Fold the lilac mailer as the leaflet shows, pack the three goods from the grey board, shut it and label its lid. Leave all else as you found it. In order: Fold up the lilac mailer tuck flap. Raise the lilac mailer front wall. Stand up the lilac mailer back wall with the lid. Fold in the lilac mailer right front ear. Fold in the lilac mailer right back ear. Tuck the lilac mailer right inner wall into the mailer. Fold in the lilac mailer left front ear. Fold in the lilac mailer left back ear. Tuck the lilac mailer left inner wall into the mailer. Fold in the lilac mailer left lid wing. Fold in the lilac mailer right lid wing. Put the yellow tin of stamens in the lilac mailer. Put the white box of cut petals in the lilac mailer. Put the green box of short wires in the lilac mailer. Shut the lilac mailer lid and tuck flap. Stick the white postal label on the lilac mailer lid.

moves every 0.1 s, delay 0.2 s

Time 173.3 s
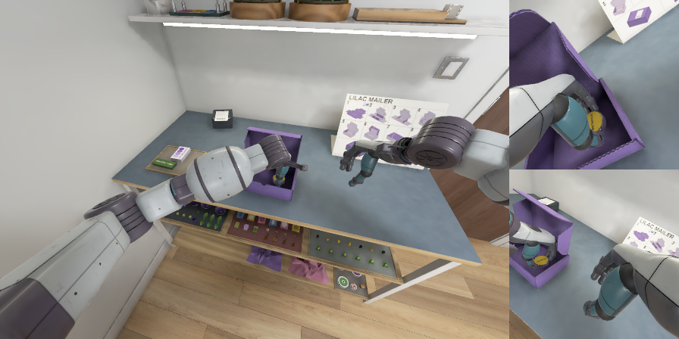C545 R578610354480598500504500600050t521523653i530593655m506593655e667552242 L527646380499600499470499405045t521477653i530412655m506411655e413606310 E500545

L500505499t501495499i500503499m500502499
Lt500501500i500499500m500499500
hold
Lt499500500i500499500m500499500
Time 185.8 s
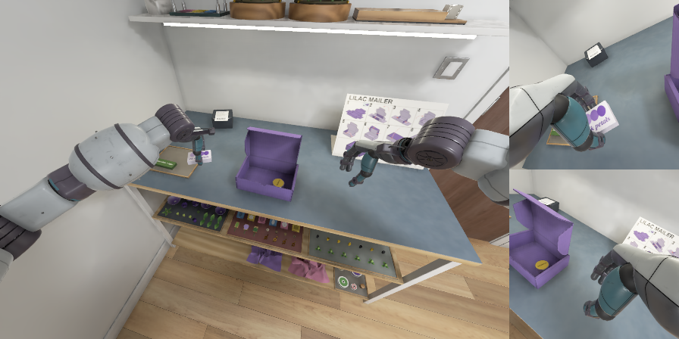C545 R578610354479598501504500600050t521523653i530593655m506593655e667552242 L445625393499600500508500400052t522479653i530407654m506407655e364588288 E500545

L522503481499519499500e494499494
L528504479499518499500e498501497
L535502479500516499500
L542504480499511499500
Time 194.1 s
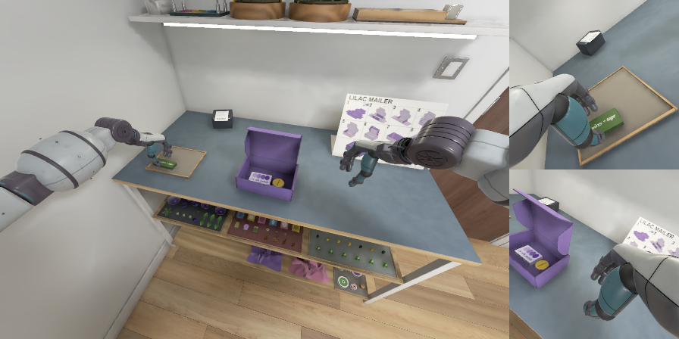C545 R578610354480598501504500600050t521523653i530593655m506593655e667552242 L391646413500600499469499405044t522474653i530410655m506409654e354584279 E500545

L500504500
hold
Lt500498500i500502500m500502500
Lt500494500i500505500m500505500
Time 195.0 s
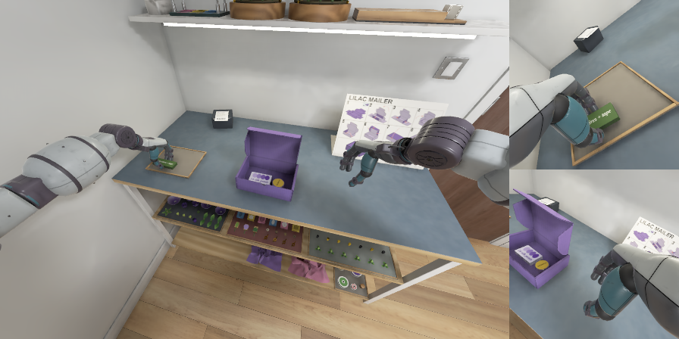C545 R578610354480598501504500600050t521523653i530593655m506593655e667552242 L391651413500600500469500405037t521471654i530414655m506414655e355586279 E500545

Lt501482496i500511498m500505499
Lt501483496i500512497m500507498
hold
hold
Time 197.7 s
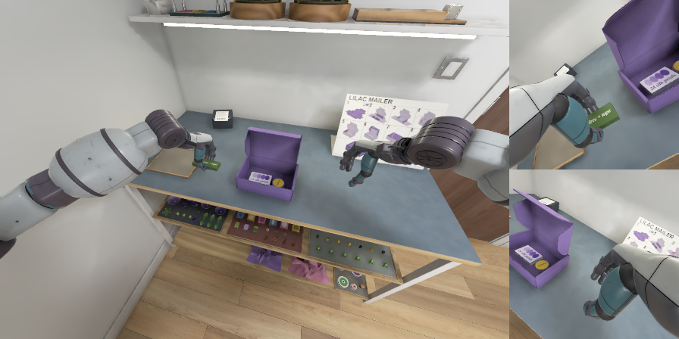C545 R578610354480598500504500600050t521523653i530593655m506593655e667552242 L456627383500600500470500404034t522469653i530415654m505414654e361589286 E500545

L551502484e527511521
L551501484e530513521
L552502484e533514521
L550502485e534513520
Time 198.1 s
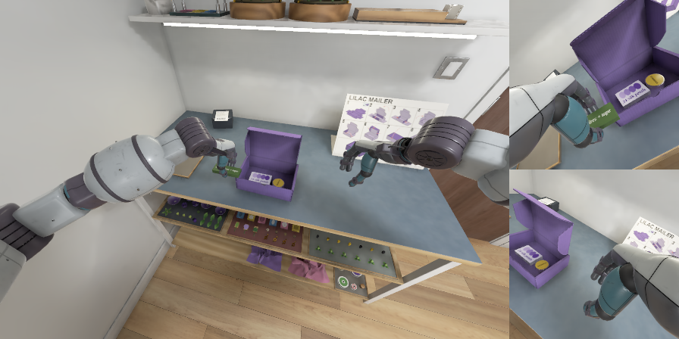C545 R578610354480598500504500600050t521523653i530593655m506593655e667552242 L478628375500600500470500404034t522469653i530415654m505414654e373594294 E500545

L541501488e529510516
L529501491e521507511
L515500495
hold
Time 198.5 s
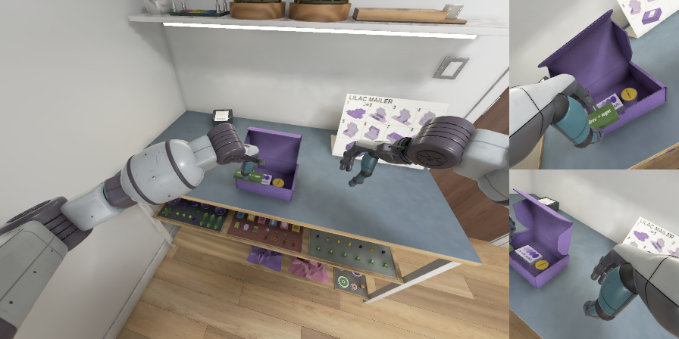C545 R578610354480598500504500600050t521523653i530593655m506593655e667552242 L497628369500600500470500404034t522469653i530415654m505414654e386599301 E500545

L499500500
hold
hold
hold
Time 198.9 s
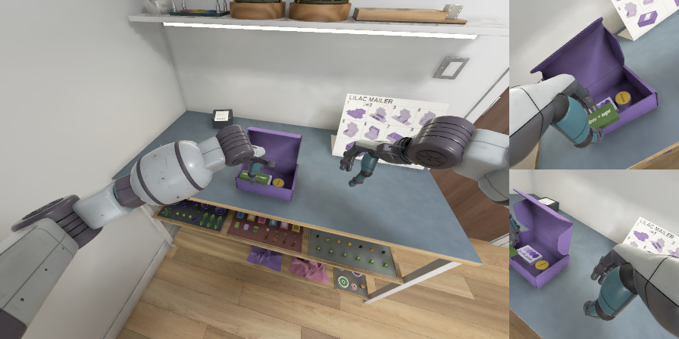C545 R578610354480598501504500600050t521523653i530593655m506593655e667552242 L500628368500600500470500405034t522469653i530415654m505414654e387599302 E500545

L504502508
L509504517
L515506526
L519509532
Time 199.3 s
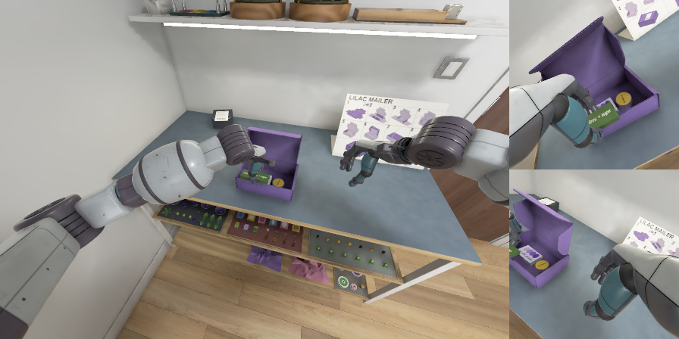C545 R578610354480598501504500600050t521523653i530593655m506593655e668552242 L502629372500600500470500405034t522469653i530415654m505414654e390599303 E500545

L517519530
L511528524e515506504
L505531514
L501526506
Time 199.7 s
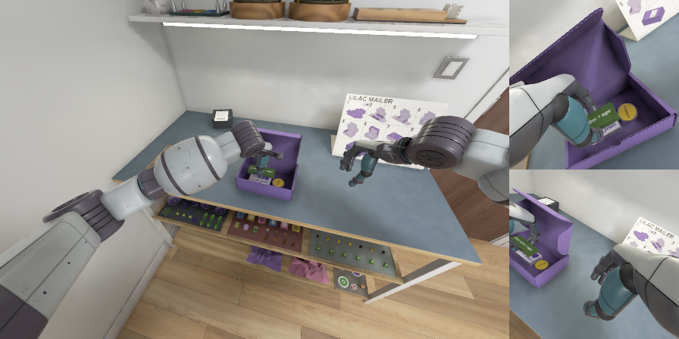C545 R578610354480598500504500600050t521523653i530593655m506593655e667552242 L508635383499600499470499405034t522469653i530415654m505414654e397600307 E500545

L500520500
L500511500t501487497i500508498m501505498
L500506500t500496499i500503499m500502499
Lt500501500i500499500m500499500
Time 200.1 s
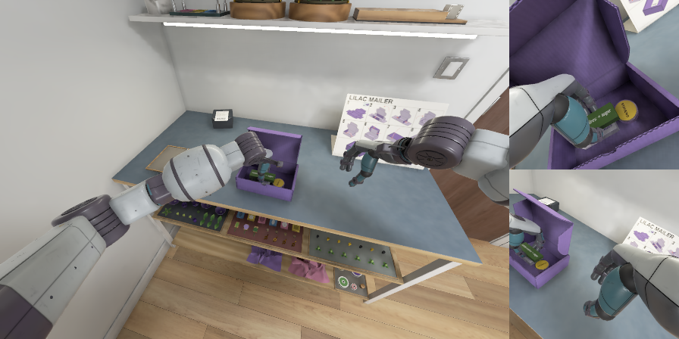C545 R578610354480598501504500600050t521523653i530593655m506593655e668552242 L509645385500600500470500405034t522469653i530415654m505414654e400604306 E500545

hold
Li500499500m500499500
Lt500501500i500499500m500499500
Li500498500m500498500
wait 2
Li500501500
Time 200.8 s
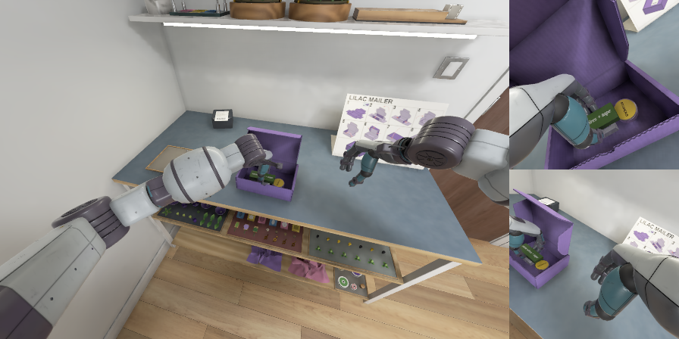C545 R578610354480598501504500600050t521523653i530593655m506593655e667552242 L509646385500600500470500405041t521472653i530411654m506411654e400605305 E500545

Li500501500
R500500501t500501500i500499500m500499500 L500498500
R500503506500499502500t500504500i500498500 L500488500
R499506512500497504500t500501500i500499500m500498500 L499477498t500501500i500499500
R498510519499495505500t500501500i500499500m500499500 L496466490e492486505
R498513524499493507500t501508499i500494499m500496499 L492463480e485485502
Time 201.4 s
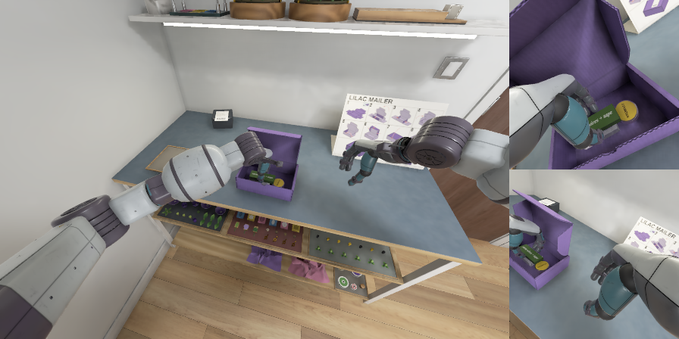C545 R578611356477597500502500600046t521525653i530592655m506592655e667552243 L509641385500600500470500405041t521472653i530412654m506411654e399603306 E500545

R498514527499493508500t500501500i500499500m500498500 L484470469e477490494
R498514527500493508500t500503500i500496500m500496500 L479480460500500500500t500502500i500499500m500499500e471496486
R498514527500493508500t499502500i500497500m500496500 L481474462501500499500e474494487
R498513527500494508500t500503500i500496500m500495500 L487461470503500499500i500498500m500498500e481489494
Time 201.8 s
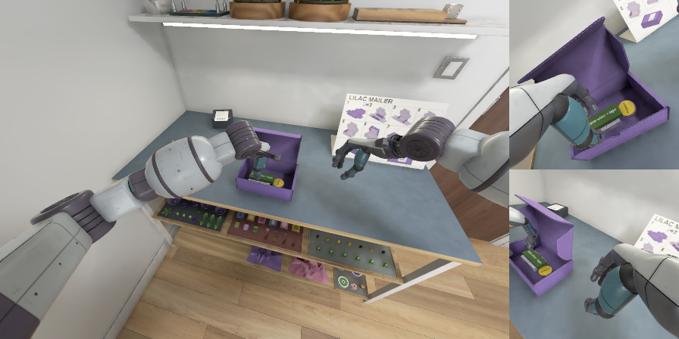C545 R577616366468595496493502600040t522528653i530589654m506589654e665556248 L504629375500600501470501404042t521473653i530411654m506411654e393599305 E500545

R498514528499494508500t500503500i500496500m500495500 L493453476505500499500t500502500i500498500m500498500e487485501
R499516528499493508500t500503500i500496500m500496500 L497452481505500499500e492484505
R498515528500493508500t500503500i500496500m500495500 L500451489505500499500t500502500i500498500m500498500e499482510
R498515527500494508500t500505500i500496500m500495500 L504452500504500499500e506481515
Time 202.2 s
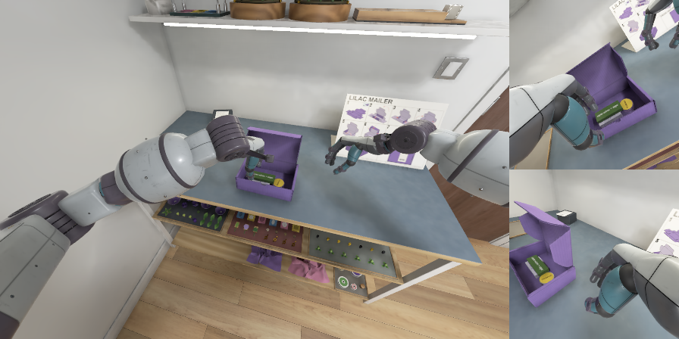C545 R575623379456589489480502598032t521531653i530584654m506583654e660563259 L499610362503600509471509405046t521475653i530409655m506408654e383594303 E500545

R498515527499494508500t500503500i500496500m500495500 L512463519e517483521
R497515528499493508500t500504500i500496500m500495500 L519475537499500500500e527484525
R493518530498493509500t500503500i500496500m500495500 L523481546498500500500e532485526
R486520531497494509500t500504500i500496500 L523482547498500500500i500501500m500501500e533484524
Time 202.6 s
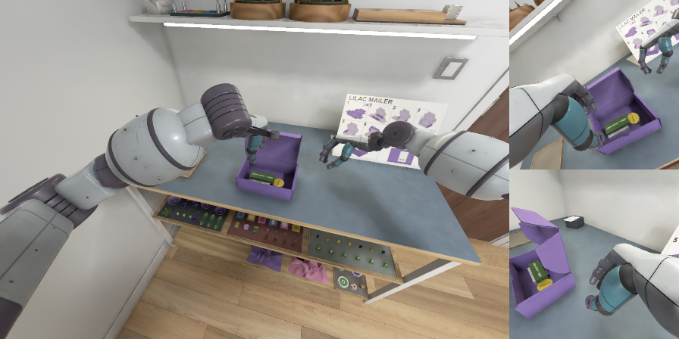C545 R574628391447583483470500595022t522535653i530579654m506577654e653572270 L503593370504599512471513405049t521477653i530407655m506407654e390586311 E500545

R472519528495495509500t500504500i500496500 L522482546e533483523
R459518523493497509500t500504500 L522482546500500500500t500499500e533482521
R453519519491498508500t500504500 L522486545499500500500
R452518519491498508500t500505499i500496499m500498499 L520489543
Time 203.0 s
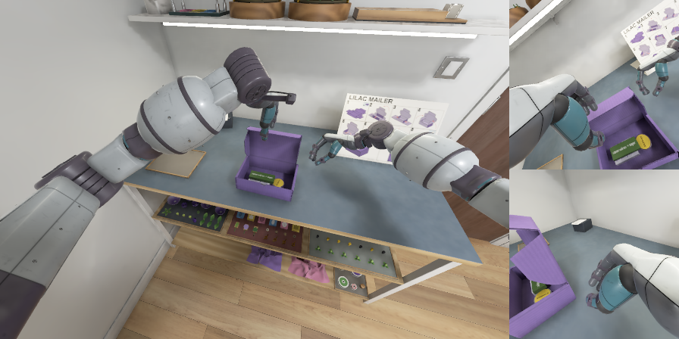C545 R564635401438574474463501593014t522539653i530575654m506573654e642581281 L512586387503600509471509405048t521477653i530408655m506408654e400580319 E500545

R452518518492498507500t499500500i500499500m499500500 L514505530
R451515517493499506500t500502500i500499500m500499500e459513528 L506518516501500500500
R448507515t500507498i500496499m500498499e465506524 L501515506
R448502511499500501500t500500501i500501500m500501500e471503518 L499505501
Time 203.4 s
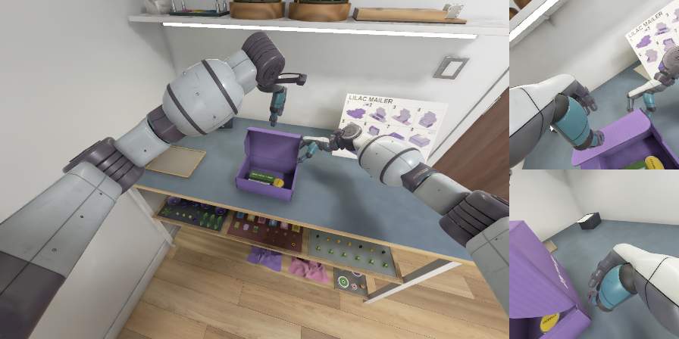C545 R541643409430560462459509591009t521543653i530572654m506573654e618591299 L519587402502600507471507405047t521476653i530408655m506408654e414576325 E500545

R458499507t500498501e479501513
R471500505
R486500503
Rt500499500
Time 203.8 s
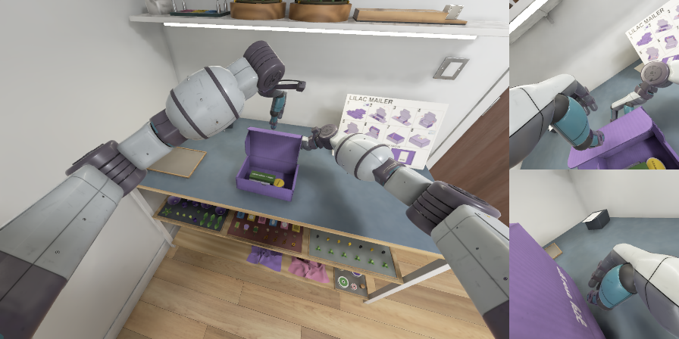C545 R524644413430559461458510590009t522544653i530573654m506573654e610592305 L520588403502600508471508405047t521476653i530408655m506408654e415577325 E500545

L500500500
hold
R500500500
hold
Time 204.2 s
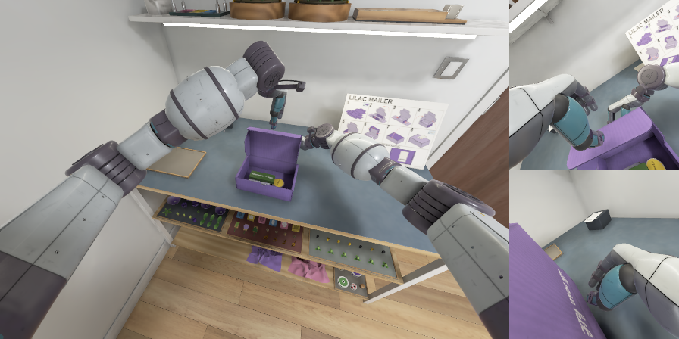C545 R521644414430559461458510590010t521543653i530573654m506573654e608592306 L520588403502600508471508405047t521476653i530408655m506408654e414577325 E500545

R500500499 L500503499
R499500497 L499507496
R499500495 L498513491
R499500494 L496517486500501500500
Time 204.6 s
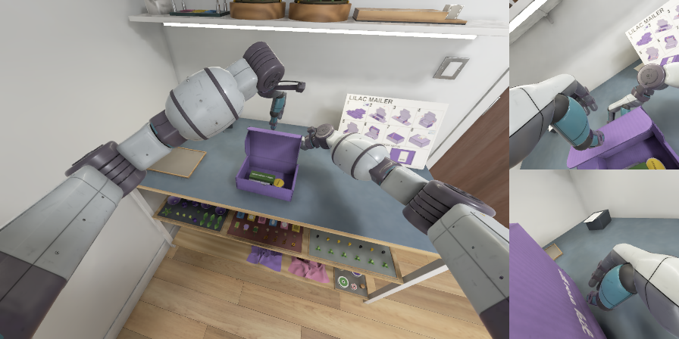C545 R521644413430559461458510590010t521542653i530573654m506573654e608592306 L519590402502600508471508405047t521476653i530408655m506408654e413578324 E500545

R499500495 L495520484
L495522485e488512492
L497524489e490511492
L498526494
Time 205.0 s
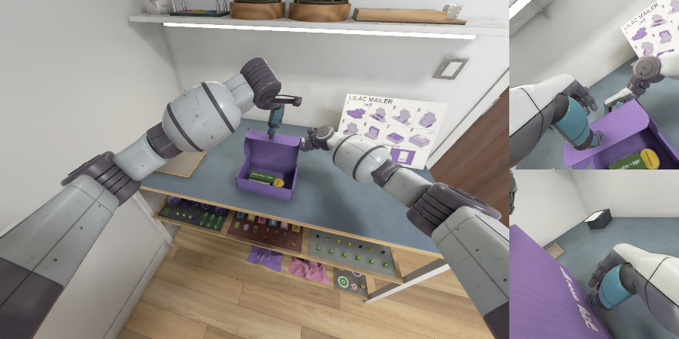C545 R521644411430559461458510590010t521543653i530573654m506573654e610593305 L517597396502600508470509405047t521476653i530408655m506408654e409583321 E500545

L498524493t501500500
L496523488
L495521484
L494520482
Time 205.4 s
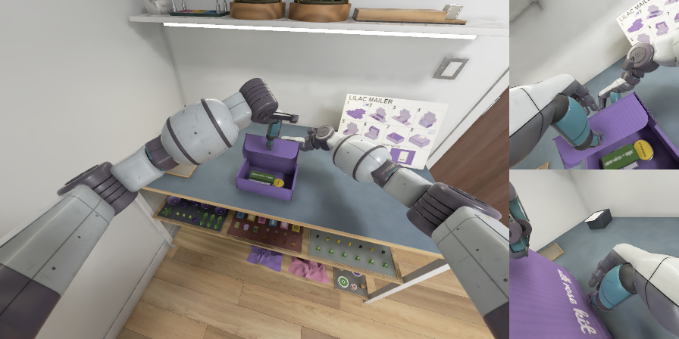C545 R521644411430559461458510590010t521543653i530573654m506573654e610593305 L516608392502600508470508405047t521476653i530408655m506408654e406589317 E500545

L494520482501500500500
L495522483502500500500t500500501
L495523484504500499500e485514485
L495524484508500497500e482517481
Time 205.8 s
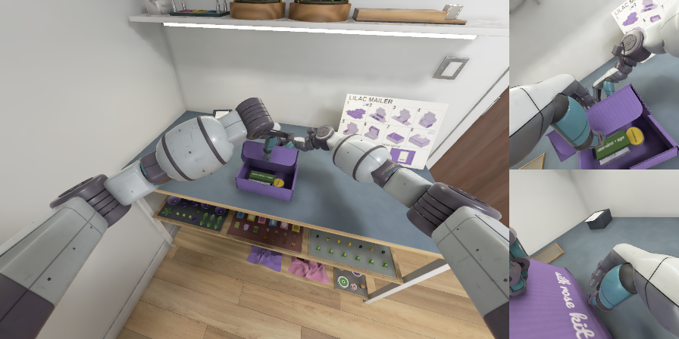C545 R521644412430559461458510590010t521543653i530573654m506573654e610593305 L514616384503599510470510405049t522477653i530407655m505407654e401595312 E500545

L494524485512500496500t500497500
L494525485514500496500t500496499i499502500m501502500
L495522487513500496500t500495499
L497519490510500497500
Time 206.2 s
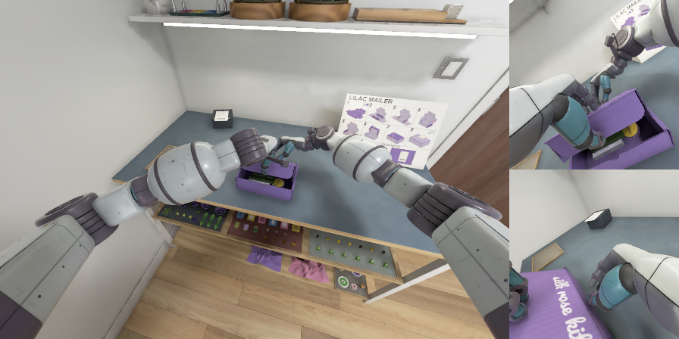C545 R521644411430559461458510590010t521543653i530573654m506573654e610593305 L512625378508596526471527408051t521479654i530407655m506406654e393604302 E500545

L498513493506500498500t500495499i500502500m500504500
hold
Lt500495499m500505499
L500501501500500500500i500503500m500506499
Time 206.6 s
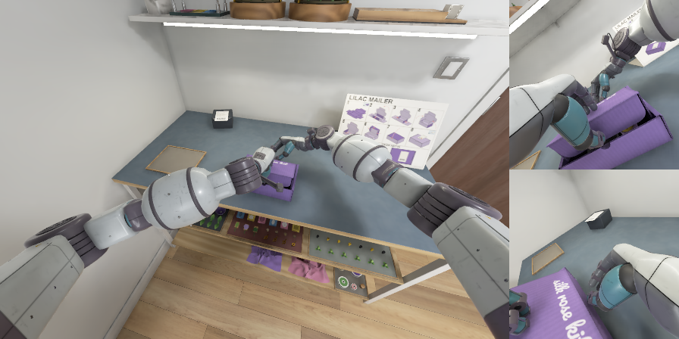C545 R521644411430559461458510590010t521543653i530573654m506573654e610593304 L511630375511593536472538412050t521477653i529407655m506405655e389610295 E500545

hold
L500501500t500495500m500506499
L501501500499500500500t500497499i500500499m500504498
L502501498494499501500i500499499
L503502495490499503500t500497499m500504498e507490513
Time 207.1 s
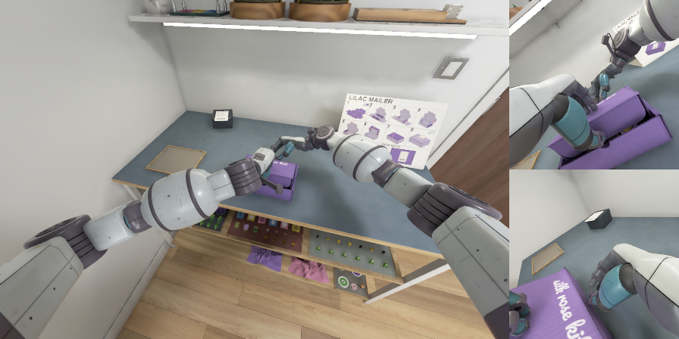C545 R521644411430559461458510590010t521543653i530573654m506573654e610593304 L511630375511592537472538412049t521477653i529408655m506406655e389610295 E500545

L502502496489500504500t500501500i501496500m500501499
L500502498490500503500t501500500i500497500m500502499
L500502499490500502500t501503500i500494500m500498499
L500501499491500502500t501500500i500498500m500501500
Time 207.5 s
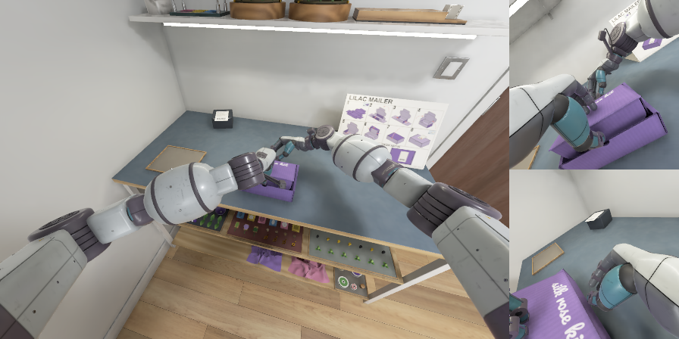C545 R521644411430559461458510590010t521543653i530573654m506573654e610593305 L511630373507596525471526408054t521479653i530405654m506405654e391606300 E500545

L500500499492500502500t500504500i500496500m500498500
L500501499494500502500t500503500i500499500m500500501
L500503499495500502500t499506500i500496500m500496500
L500505499t500507500i500494500m500493500
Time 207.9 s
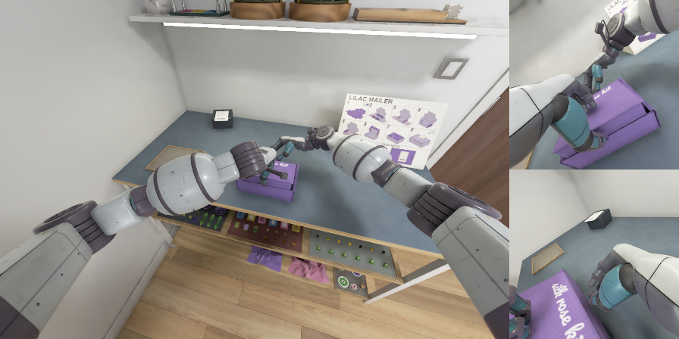C545 R521644411430559461458510590010t521543653i530573654m506573654e610593304 L511631372504599514471514406060t522482653i530401654m506402654e394604302 E500545

L499506499m500492500
L499508499499500500500m500493501
L499509499m500495501
L500510499
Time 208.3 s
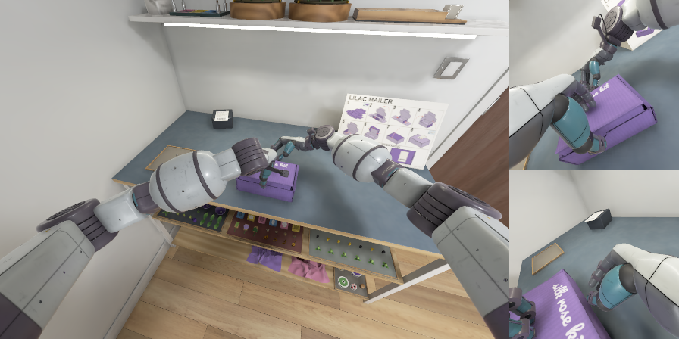C545 R521644411430559461458510590010t521543653i530573654m506573654e610593305 L511633371503599511470511405073t522488653i530395654m506395654e394605302 E500545

L500509500m501498501
L500507500
L500504500
L500504500m500499501
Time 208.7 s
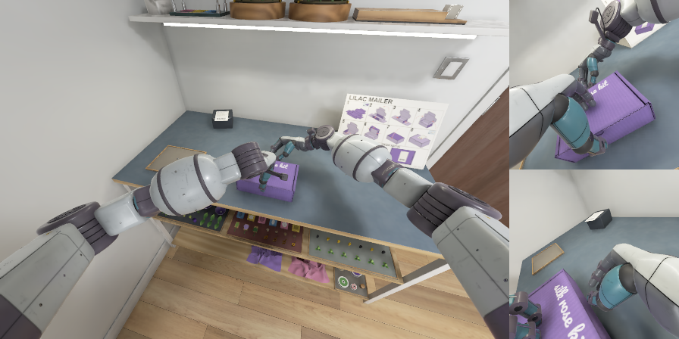C545 R521644411430559461458510590010t521543653i530573654m506573654e610593305 L511636371503599510470511405075t522489653i530395654m506393654e394606301 E500545

Lm500500501
hold
R502501501 L500502500m500501501
R511500501500499500500 L500496500
R523500501500498500500 L499488500m500502501e499491505
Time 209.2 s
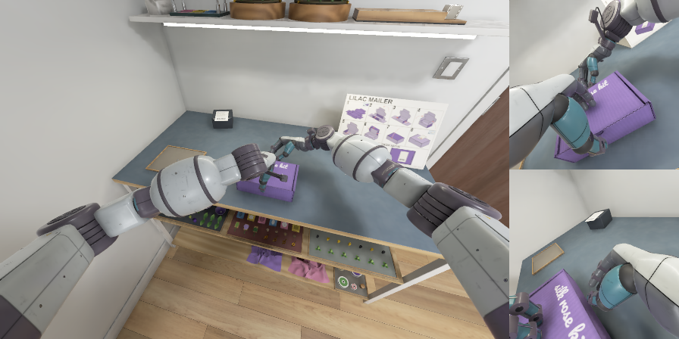C545 R521644412430559461458510590010t521543653i530573654m506573654e610593305 L511636371503599511471511405075t522489653i530395654m506393654e394606301 E500545

R537500497 L495475501e495485507
R547499491 L488466504m500501499e491482507
R550494487502500498500 L478464509e485480505
R548486486505501496500 L473464514
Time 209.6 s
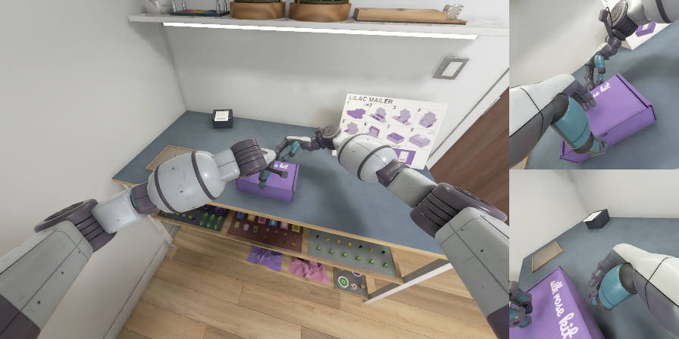C545 R533644410430560460457510590010t521543653i530573654m506573654e616592301 L509629371503599510470511405074t522489653i530395654m506394655e392601303 E500545

R546480484507502494500e542482473 L474470514
R544477483508502492500e542478471 L481479510
R544474483509502492500e540477470 L490489506
R542476482509501492500t500501500m500499500
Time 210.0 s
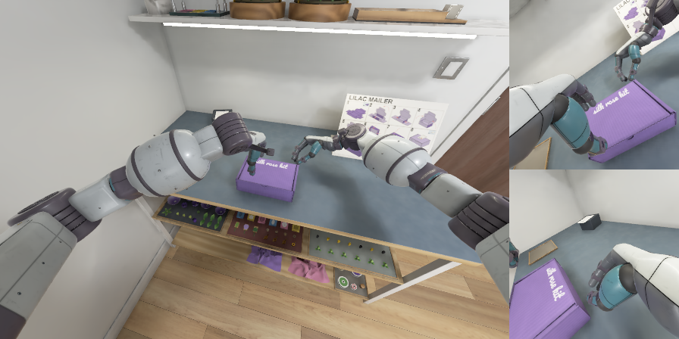C545 R554638404434568467460505591010t521543653i530573654m506573654e634585289 L499615377503599510470510405074t522489653i530395654m506395654e385593304 E500545

R536478479509499490500t500503499i500499500m500499500 L500501500
R528479476509497488500t500502500i500500501 L500499500
R517482474508495486500t500502499i500499500
R509485473508493486500t501507498i500496498m500498499
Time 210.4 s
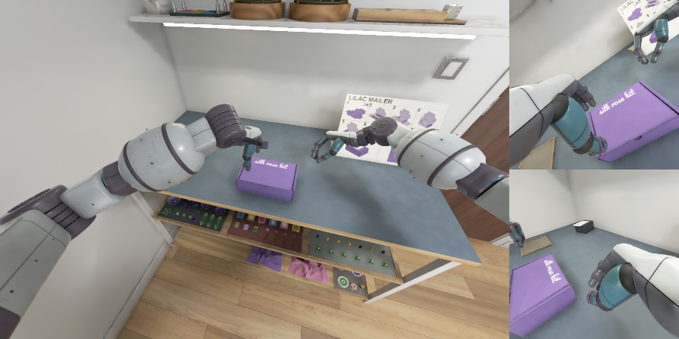C545 R571628396445581478460498592008t521544653i530573654m506573654e648575275 L497613378503599510470510405074t522489653i530395654m506395654e384593304 E500545

R504487473508492486500t500499500i500499499m500501500
R504489474508493485500t500505499i500496499m500499500
R505489474508493485500t499496502i500503502m500500501e514479483
R505488473507492485500t500501501i500499501m500496501
